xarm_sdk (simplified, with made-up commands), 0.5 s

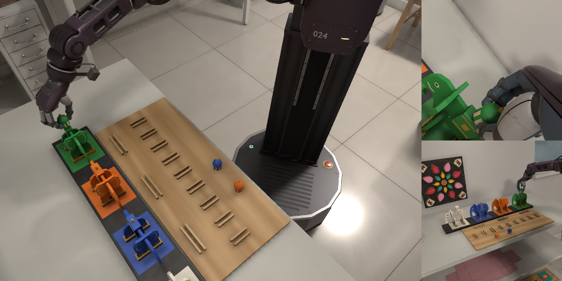R 495 -607 924, -4 -3 -100, 92 -38 -3, 17, tips 12 26 104, 20 56 105, 5 56 105, -9 35 50, -18 34 45. Base. Camera 909 -85 1536, -59 -19 -79, -29 96 -1
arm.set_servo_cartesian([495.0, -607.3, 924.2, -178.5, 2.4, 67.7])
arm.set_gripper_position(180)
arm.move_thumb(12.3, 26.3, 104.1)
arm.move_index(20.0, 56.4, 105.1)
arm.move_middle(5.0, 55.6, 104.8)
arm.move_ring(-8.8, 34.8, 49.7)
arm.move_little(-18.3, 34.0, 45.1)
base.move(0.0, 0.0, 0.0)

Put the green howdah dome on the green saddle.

arm.set_servo_cartesian([494.8, -607.8, 918.5, -178.4, 2.4, 67.7])
arm.set_gripper_position(3)
arm.move_thumb(16.1, 54.7, 91.2)
arm.move_index(18.1, 40.3, 100.0)
arm.move_middle(4.6, 40.0, 98.3)
arm.move_ring(-8.8, 36.2, 47.2)
arm.move_little(-18.4, 35.1, 43.4)
